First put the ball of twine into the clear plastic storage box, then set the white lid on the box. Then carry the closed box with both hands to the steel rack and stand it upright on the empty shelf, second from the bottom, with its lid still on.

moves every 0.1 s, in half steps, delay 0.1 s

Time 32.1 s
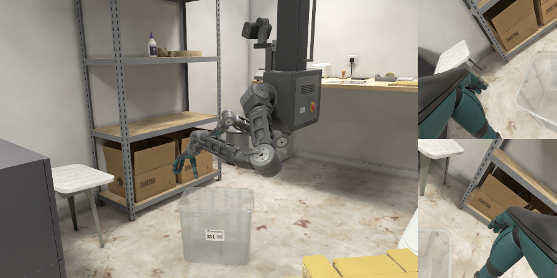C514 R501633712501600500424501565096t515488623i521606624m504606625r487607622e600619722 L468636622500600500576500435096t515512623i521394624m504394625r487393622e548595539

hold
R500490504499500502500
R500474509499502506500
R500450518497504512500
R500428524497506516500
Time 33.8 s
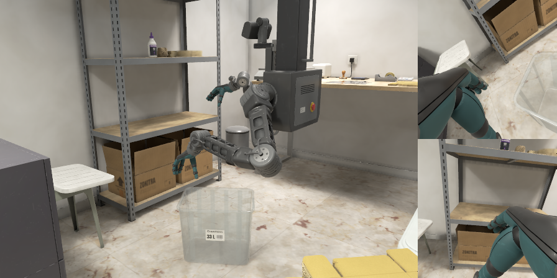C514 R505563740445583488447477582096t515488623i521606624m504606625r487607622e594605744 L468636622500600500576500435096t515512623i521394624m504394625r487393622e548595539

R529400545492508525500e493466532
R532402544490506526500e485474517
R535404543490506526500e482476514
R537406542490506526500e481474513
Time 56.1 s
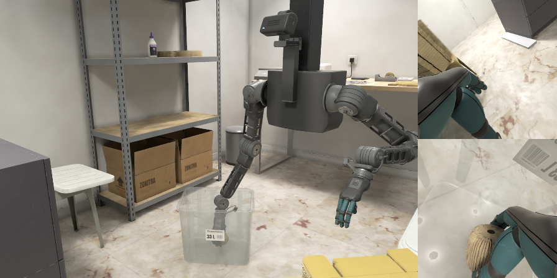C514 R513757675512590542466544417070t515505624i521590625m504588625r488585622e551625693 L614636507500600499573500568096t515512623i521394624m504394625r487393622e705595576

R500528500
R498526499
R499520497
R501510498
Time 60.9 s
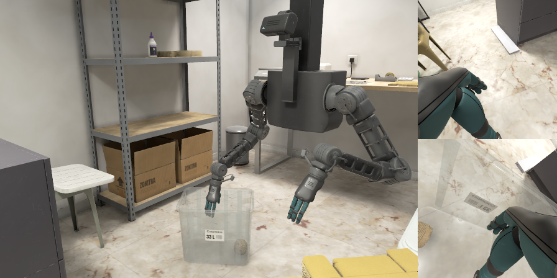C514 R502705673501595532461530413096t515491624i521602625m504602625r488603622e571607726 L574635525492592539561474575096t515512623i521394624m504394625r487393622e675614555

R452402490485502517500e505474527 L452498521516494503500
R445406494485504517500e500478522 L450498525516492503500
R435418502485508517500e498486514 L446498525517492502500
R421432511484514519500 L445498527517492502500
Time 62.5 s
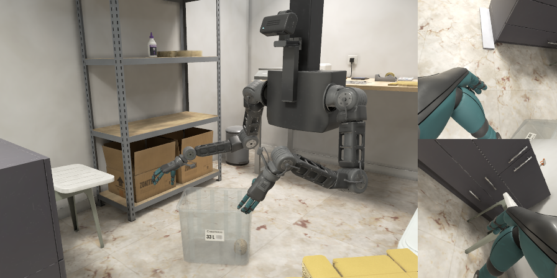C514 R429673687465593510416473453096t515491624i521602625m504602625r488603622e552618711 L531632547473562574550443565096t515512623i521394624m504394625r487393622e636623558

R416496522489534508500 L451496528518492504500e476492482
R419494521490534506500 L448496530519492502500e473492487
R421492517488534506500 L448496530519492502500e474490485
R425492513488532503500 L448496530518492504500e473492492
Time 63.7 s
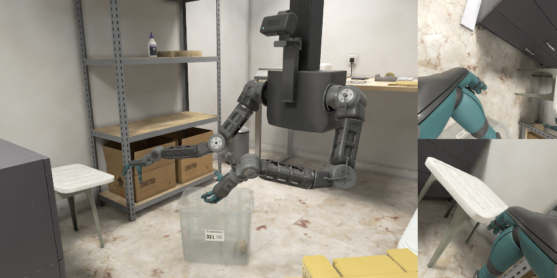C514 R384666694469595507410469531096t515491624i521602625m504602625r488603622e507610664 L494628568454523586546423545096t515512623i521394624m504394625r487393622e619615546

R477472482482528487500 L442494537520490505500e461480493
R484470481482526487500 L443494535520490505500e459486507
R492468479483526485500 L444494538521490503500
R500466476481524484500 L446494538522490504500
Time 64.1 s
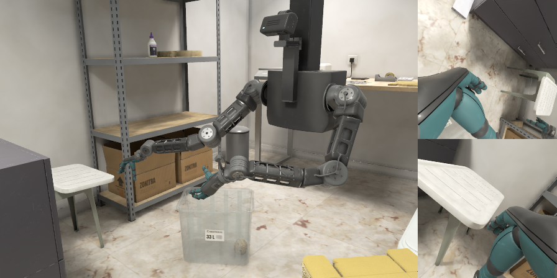C514 R379660690479598500417482553096t515491624i521602625m504602625r488603622e497599658 L481626575447507585546418535096t515512623i521394624m504394625r487393622e610612545

R507466472480522482500 L446492538522490506500
R511466468478522481500 L447492537520490505500
R515466465478520481500 L447492537520490505500e460486523
R517464464478518481500 L448492535520490505500e458476509
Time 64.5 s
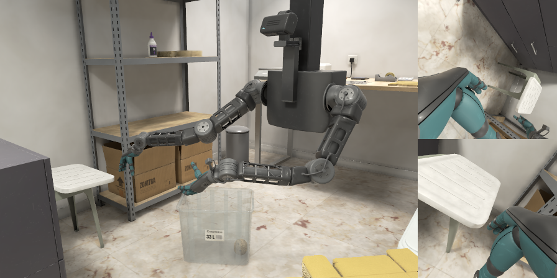C514 R381652682492599485428505569096t515491624i521602625m504602625r488603622e491590653 L468623585441490580547415524096t515512623i521394624m504394625r487393622e599610555

R518468467480518482500 L453494533518490504500e460476510
R516470470482516482500 L459496529516492503500e464480514
R514478480486512487500 L469498523513494502500e472484513
R509486486491508491500 L480498515506496501500e480488508
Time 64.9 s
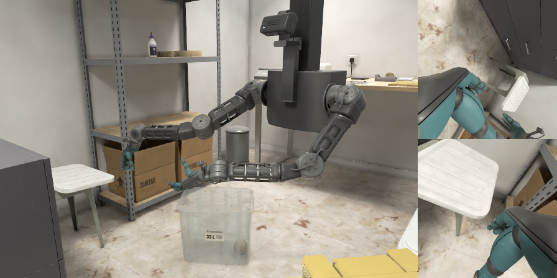C514 R385645675502596472439524576096t515491624i521602625m504602625r488603622e488584650 L458622591437477574549414515096t515512623i521394624m504394625r487393622e591606557

R506494492 L490498506503498499500
hold
hold
hold
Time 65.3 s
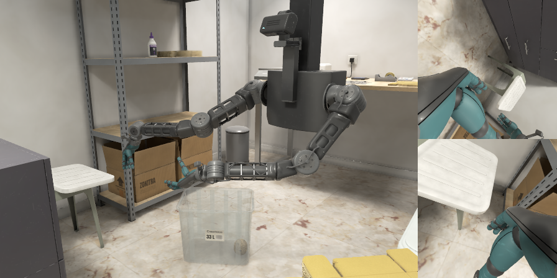C514 R386644673504595469442527577096t515491624i521602625m504602625r488603622e488583650 L455621592436476573548414514096t515512623i521394624m504394625r487393622e590605558

hold
hold
Lt505497501i500497499m500499500
Lt534476501i501487494m500492499r500497499
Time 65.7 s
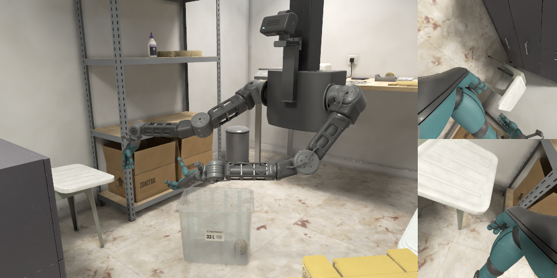C514 R386644674504595469442527577096t515491624i521602625m504602625r488603622e488583650 L455621593436476573548414514096t515512623i521394624m504394625r487393622e590605558

Lt557446489i503478488m500478495r499488496
Lt553420469i505468477m500465486r497475488
Lt516411454i505474479m500468484r496472484
Lt486433461m500480486r497480486
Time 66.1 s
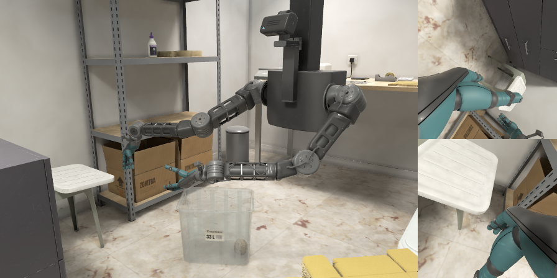C514 R386644674504595469442527576096t515491624i521602625m504602625r488603622e488583650 L456621592436476573548414514068t578449606i525367608m504365617r486375614e590605558

Li501495495m500490491r498490491
Lt488488493i500497496m501492492r499494494
Lt493495498i500497496m501495495r499494493
Li500498497 B500498500
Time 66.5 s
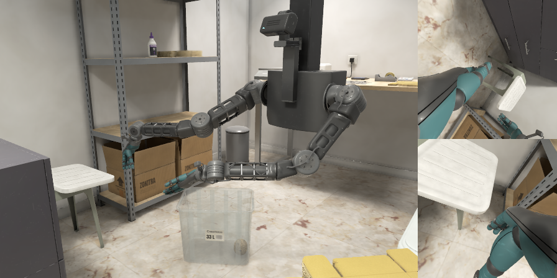C514 R386644674504595469442527576096t515491624i521602625m504602625r488603622e488583650 L456621592436476573548414514031t560398575i527357598m504348603r483358601e590605558

Lt496498499i500500499 B501494501
Lr500499499 B502488503
B502481505
B502473506
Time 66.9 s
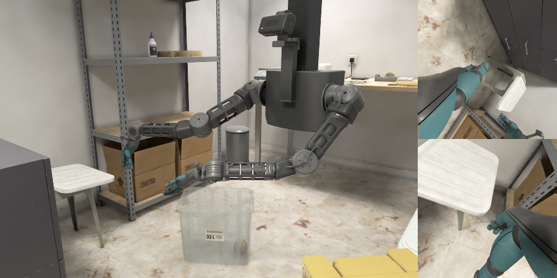C514 R384644674505595469441528576096t515491624i521602625m504602625r488603622e486583651 L454622593435476572548413514029t555396574i527357597m505347602r483355597e588605559

B503467508
B505461509
B505456510
B504451511
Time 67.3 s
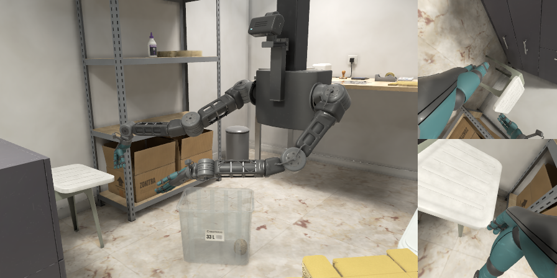C514 R371644679505595470439527575096t515491624i521602625m504602625r488603622e475583658 L443622600434476571548413515029t555396574i527357596m505347602r483355597e579605568

B504446513
B504441514
B504437515
B503435515
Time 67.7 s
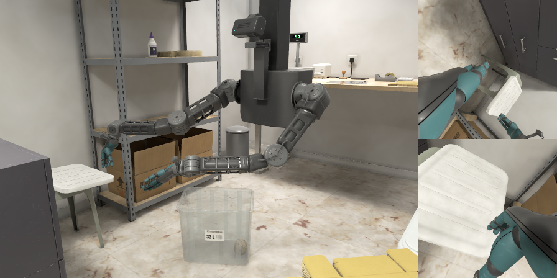C514 R352644686507595470437527572096t515491624i521602625m504602625r488603622e457583669 L427622610431476568547413517029t555396574i527357596m505347602r483355597e565605583

B502432516
B502430516
B501428517
B500427517
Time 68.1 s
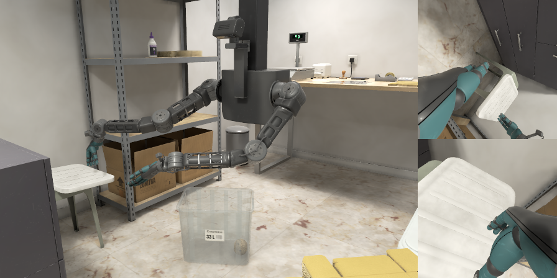C514 R328644695508595470433527569096t515491624i521602625m504602625r488603622e435583682 L407621623428476565546414520029t555396574i527357596m505347602r483355597e546605602

B499427517
B498428516
B498430516
B497432516
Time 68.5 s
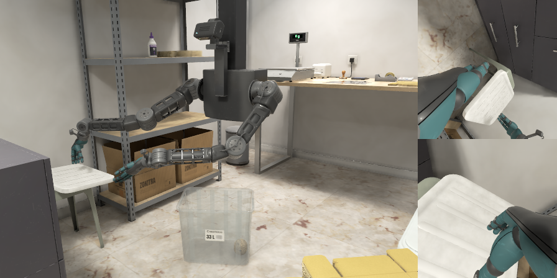C514 R304644705509595471430527566096t515491624i521602625m504602625r488603622e411583697 L386621637425476561545414522029t555396574i527357596m505347602r483355597e526605623

B495434516
B495437515
B495441513
B495445512
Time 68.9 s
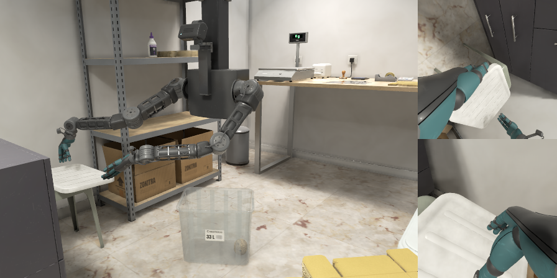C514 R283644713511595471427527562096t515491624i521602625m504602625r488603622e389583710 L368621649422476557544414524029t555396574i527357596m505347602r483355597e508605642

B495450512
R502502496498500499500 B495455511
B495461509
B495467508
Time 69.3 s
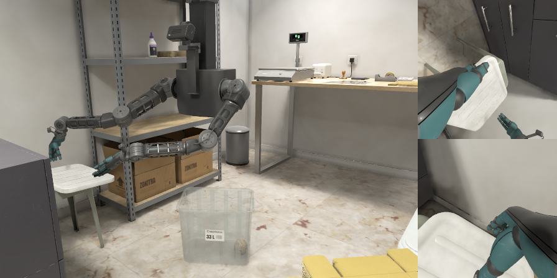C514 R266644720512595471425528560096t515491624i521602625m504602625r488603622e373583721 L354621658420476555543414525029t555396574i527357596m505347602r483355597e494605656

B496473507
B497479505
B498486503
B499493501
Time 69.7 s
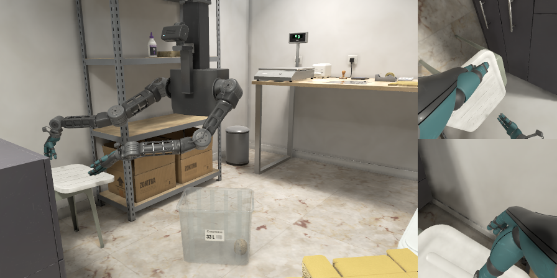C514 R259643723513595471424528558096t515491624i521602625m504602625r488603622e363583727 L347621663419476553543414526029t555396574i527357596m505347602r483355597e486605665

hold
hold
hold
hold
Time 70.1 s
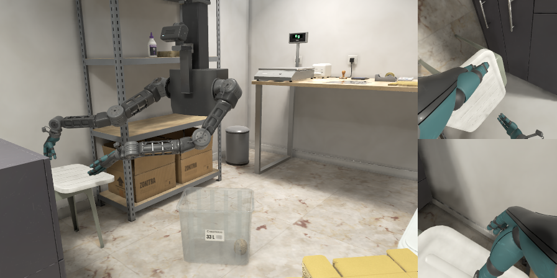C514 R259644723513595471424528558096t515491624i521602625m504602625r488603622e362583728 L347621663419476553543414526029t555396574i527357596m505347602r483355597e485605666

hold
hold
R500500500
hold
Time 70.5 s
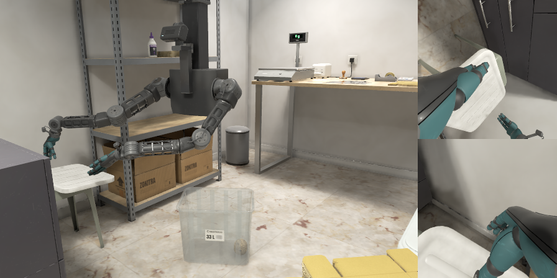C514 R258644723513595471424528558096t515491624i521602625m504602625r488603622e362583728 L346621664419476553543414526029t555396574i527357596m505347602r483355597e485605666

hold
hold
R507514503 L505516504e505504498
R515532505501500503500 L511536510501500503500e510506498
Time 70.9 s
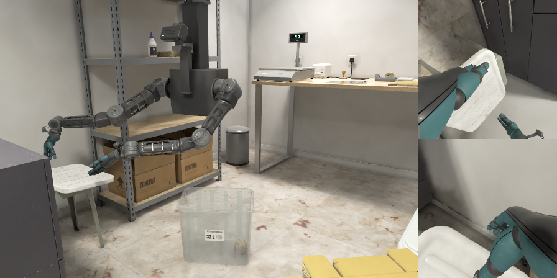C514 R258644723513595471424528558096t515491624i521602625m504602625r488603622e362583728 L346622664419476553543414526029t555396574i527357596m505347602r483355597e485605666

R522546504500500504500 L516552512e511506501
R522552504 L515558510499500502500e505506504
R515552501 L507556508499500502500e495504511
R506548496 L497548505e486500515
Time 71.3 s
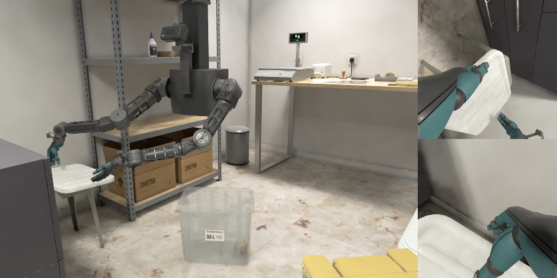C514 R262654724511595471423526558096t515491624i521602625m504602625r488603622e366588727 L349633666419475553544414526029t555396574i527357596m505347602r483355597e487606666

R505532494 L489534508e481494516
R510520494 L487520509e481492513
R514510489 L489508510e483492507
R516504485 L489502510e487490505
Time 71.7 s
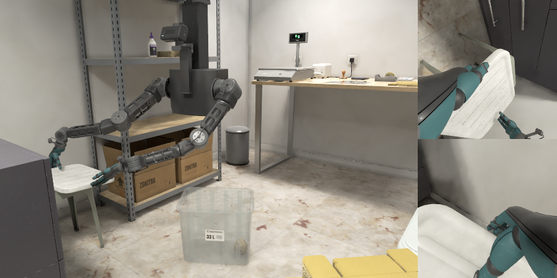C514 R264660723511595471423526558096t515491624i521602625m504602625r488603622e368591728 L347639668420474553545415526029t555396574i527357596m505347602r483355597e483606669

R512502488 L491496509e492492498
R509502491 L491492509e495492496
R510504489500498500500 L492492512m499501501e495494496
R511504487i500496501m501498501 L491492514e495494497
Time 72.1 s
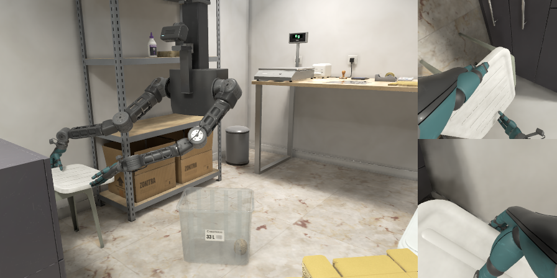C514 R266661721510595471423526558096t515491624i521606624m504604625r488604621e370592726 L346639669419475553544414527030t555396574i527357596m506345600r483354596e481604669

R510504489 L494492513m498501502r499502503e495498502
Ri500493502m501495501 L497492510503502504500e497500507
Ri500492503r500497501 L497494510m497502504r498504504e497504510
Ri499491503m500493501r500496501 Lm497504505r498505505e497506512
